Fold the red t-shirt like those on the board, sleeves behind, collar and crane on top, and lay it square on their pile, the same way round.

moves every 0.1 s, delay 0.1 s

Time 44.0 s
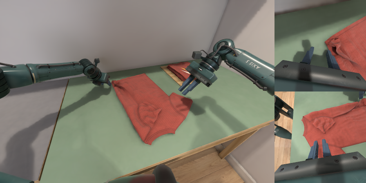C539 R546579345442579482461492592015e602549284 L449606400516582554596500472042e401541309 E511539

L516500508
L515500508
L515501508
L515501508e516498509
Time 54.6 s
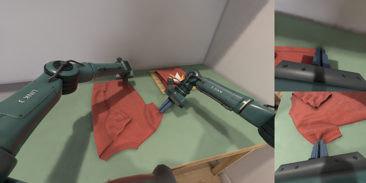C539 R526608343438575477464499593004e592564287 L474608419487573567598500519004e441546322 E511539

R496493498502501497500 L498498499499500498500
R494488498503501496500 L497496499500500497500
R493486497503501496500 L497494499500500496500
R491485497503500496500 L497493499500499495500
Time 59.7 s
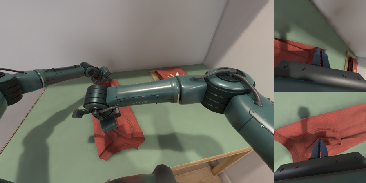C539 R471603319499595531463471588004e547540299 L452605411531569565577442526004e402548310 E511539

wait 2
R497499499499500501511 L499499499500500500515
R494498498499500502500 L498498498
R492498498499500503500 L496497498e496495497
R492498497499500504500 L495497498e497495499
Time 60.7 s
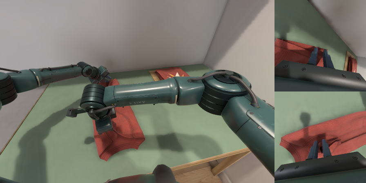C539 R465602317490596528465471589015e545541299 L449604409531569565577442526019e399546308 E511539

R490500497499500503500 L495499497501500500500
R491500497499500503500 L495499498
R492500497499500503500 L497499498
R493500497499500503500 L498499499
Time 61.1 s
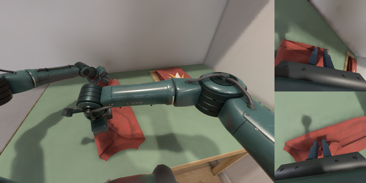C539 R461602315486596526467471590015e544543299 L447603408531569566577441525019e397546307 E511539

hold
L499500500
hold
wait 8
R499500500500500501512 L498500499499501503503
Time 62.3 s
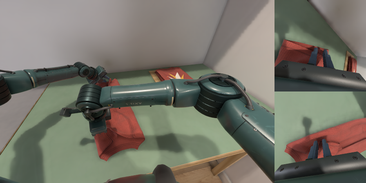C539 R460602315485595525467471590015e544543299 L447603408531569566577441525019e397546307 E511539

R498499499 L495500498497501507500
R497498499499500501500 L492500498496500509500
R496497498499500502500 L491500497496500510497
R496497498 L491500497496500512500
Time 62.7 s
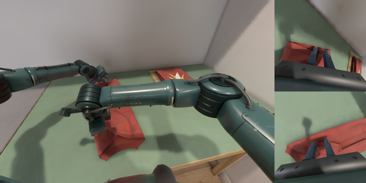C539 R459601315483595525468471590027e543543299 L444603407524574562583451527021e398544308 E511539

R496497499500500502500 L492500497495500512500
R496497499499500502500 L491500497495500512500
R497498499499500502500 L491500497496500511500
R497498499 L493500497497500510500
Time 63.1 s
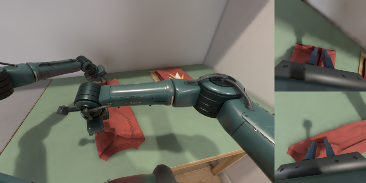C539 R457600314480595524469471590027e543543299 L440603406510582557590468530019e401541310 E511539

R497497499500500502500 L494499498497500508503
R499493499500502503500 L496498498498502505500
R501488501500505503500 L498495499500504502500
R502485502500507503500 L499493498501505501500
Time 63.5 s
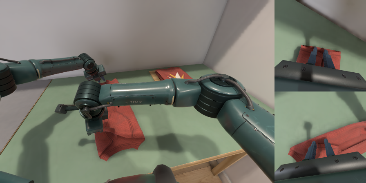C539 R456597314477594524472470591027e544542299 L438602405503584554593478529022e401540310 E511539

R504484503500508503500 L499492498502505501500
R507484505500509504500 L501491497502506501500e495493497
R510484506500510505500 L503490496501507501500
R513483507500511505500 L504489495501507501500
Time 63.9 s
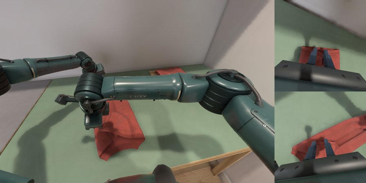C539 R458591315475593527485469594027e549540299 L438598404506583556596479520022e399538308 E511539

R517483509500511505500 L505489495502507501500
R521484511500511506500 L508487494502508501500
R524484513500512506500 L510486493502508502500
R528485515500513506500 L512485492502508502500
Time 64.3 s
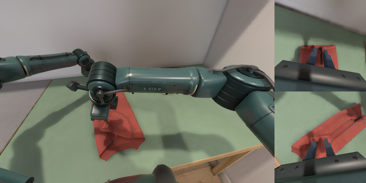C539 R466583320472591532504468595027e559538300 L441593401511582557598481508022e396536306 E511539

R531486517500513506500 L513486492502509502500
R535488518500513506500 L515486491501509502500
R539488519500513506500 L516485490501509501500
R542489521500513506500 L517485490502510501500
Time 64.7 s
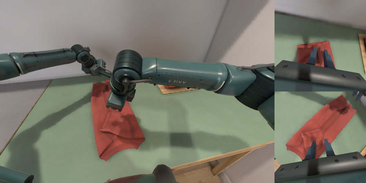C539 R481577327471588537526470592027e574538297 L447587398516581557599484495022e395534305 E511539

R545491522500514506500 L518485490502510502500
R547493522499514506500 L520486489502509502500
R549494522499514507500 L521487489502509502500e502491500
R550494522500514507500 L521487489502510502500
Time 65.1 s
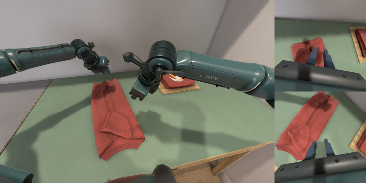C539 R500573337471585543547474584027e591540291 L456580393522579557597487480022e395531304 E511539

R551495523501514506500 L521488489502510502500
R551497522500514506500 L520489490502509501500
R551498521500513506500 L519490490502509501500
R551498520500513506500 L519491491502509502500
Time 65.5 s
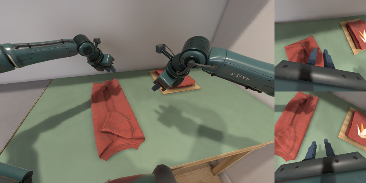C539 R523571347471582549566480572027e604542282 L465575389529578556593490466022e395529304 E511539

R549499519500513506500 L518492491502509502500
R547500518500513506500 L517494492502509502500
R545500516500512505500 L515495493502508501500
R543501513500512505500 L513496494501508501500
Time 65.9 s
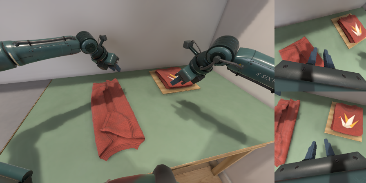C539 R544570355474580554581487558027e613545274 L472572385534577554588494453022e397529306 E511539

R540501512500511505500 L512497495501508501500
R536500511500511505500 L510499496502507501500
R534501509500510505500 L509500496502507501500
R530501507501509504500 L507500497501506502500
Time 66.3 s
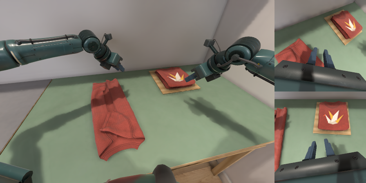C539 R561571360477578558590494544027e618546269 L477571383538577552582497443022e398529306 E511539

R527501506501509504500 L506501497501506502500
R523501504500508503500 L504502498501505501500
R519501503500506503500 L503502499501504500500
R511501502500504502500
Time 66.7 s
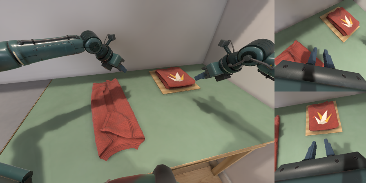C539 R572571363480577561595499532027e620547265 L480571382541577549577499437022e398529307 E511539

hold
R500500500
hold
L500500500 B500500501
B501499507
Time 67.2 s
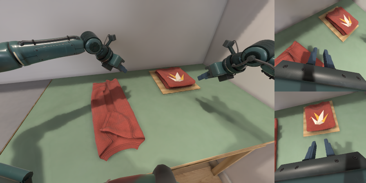C539 R574571363480576562595500530027e620548265 L480571382542576549577500436022e398530307 E511539

B502497519
B504494534
B505492547
B506490557
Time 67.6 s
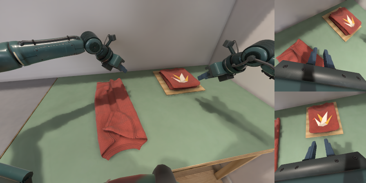C539 R574571363480576562595500530027e620548268 L480571382542576549577500436022e397530305 E511539

B508489565
B509488570
B509488573
B508488573
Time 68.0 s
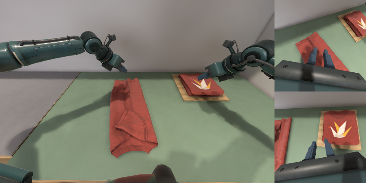C539 R574571363480576562595500530027e620548269 L480571382542576549577500436022e397530304 E511539

B508489569
B507490563
B506491554
B505492544
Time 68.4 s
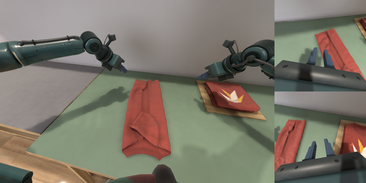C539 R574571363481576562595500530027e620548267 L480571382542576549577499436022e397530305 E511539

B504495531
B502497517
hold
hold
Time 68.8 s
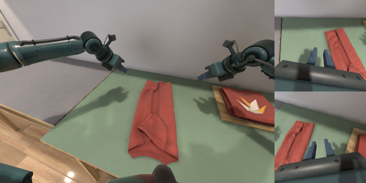C539 R574571363481576562595500530027e620547265 L480571382542576549577499436022e399530307 E511539

hold
hold
R494504509500500500508 L510504506500500500513
R488508519501500500500 L521508512
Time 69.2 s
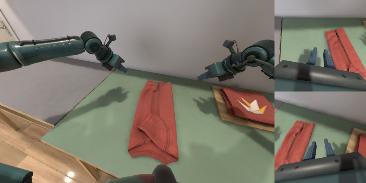C539 R574571364481576562595500530027e619548266 L480571382542576549577500436022e400530308 E511539

R485513525501499500500 L527512516501501499500
R484514527 L529512518
R482514528502499501500 L531513519
R481515529 L532515519501501499500
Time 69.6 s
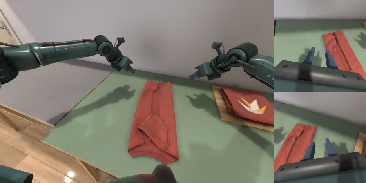C539 R567576375480575562595500531035e611550276 L493576389543576549576499435035e412532315 E511539

R482517529502500500500 L532517519
R482517528502499500500 L531517519501501499500e536508512
R483518526502499501500 L529517517502501499500
R485519525502499501500 L527518516
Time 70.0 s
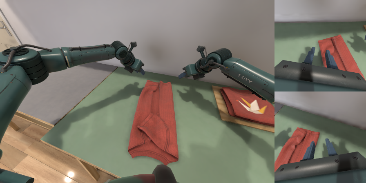C539 R558584387478574564595500532035e600553284 L506584397544575550575499434035e427537320 E511539

R486519522502499500500 L524518515501501499500
R488518519502500500500 L522518513501501499500
R489518516502500500500 L518518511502501499500
R491518514502499501500 L515518509
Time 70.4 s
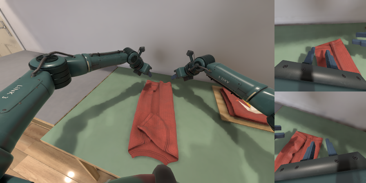C539 R552592397477572566594500533035e590557290 L517592403546573550574499433035e440543322 E511539

R493518511502499501500 L512517508501500499500
R495516508 L510516506501501499500
R496515505501500500500 L506515504
R498514504 L504513503
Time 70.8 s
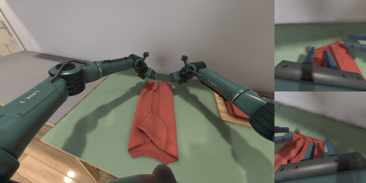C539 R549599401475570567594500534035e584560292 L521599406547572551573500432035e447549322 E511539

R499512502 L503512501
R499510501 L501510500
R500506500 L500506500
hold
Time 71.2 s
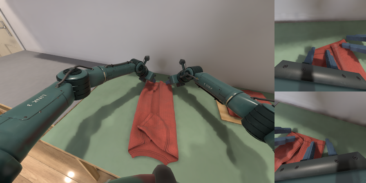C539 R549604402475570567594500534035e582562292 L522604407547572551573500432035e449552321 E511539

hold
hold
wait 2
R495501499 L499501499
R491503498 L497503499
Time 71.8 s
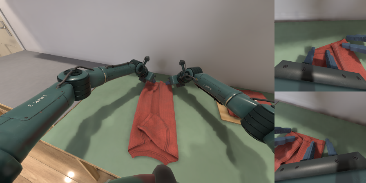C539 R549604402475570567594500534035e582562292 L522604407547572551573500432035e449552321 E511539

R492505498 L497505499
R496505499 L499506499
R498505500 L500505499
R499505500 L500504500
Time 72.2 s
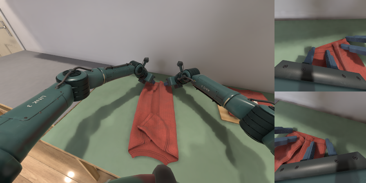C539 R546606401475570567594500534035e582563292 L522606406547572551573500432035e448553321 E511539

R500504500 L500503500
hold
hold
hold
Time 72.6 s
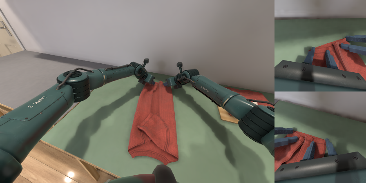C539 R546607401475569568594500534035e582563292 L522607406547572551573500432035e449553321 E511539

hold
L500502501
hold
L500502500
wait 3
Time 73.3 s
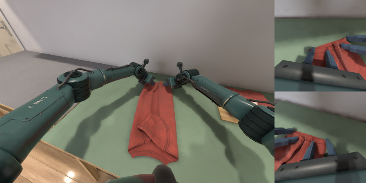C539 R546607402475569568594500534035e582563292 L522608406548572551573500432035e449554321 E511539

L500502500
L500503500
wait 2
R500503500499500499490 L500503500500500500490
R500503499499500499490 L500503500500500500490
R501503499500500500490 L500503500499500500490
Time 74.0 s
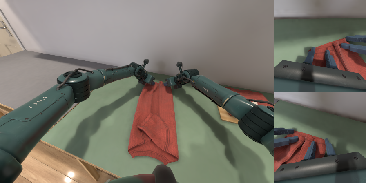C539 R545607401475570567594500535025e582563292 L522608406548571551573500432026e448554321 E511539

L500503500499500500497
hold
hold
L500503499500500501500
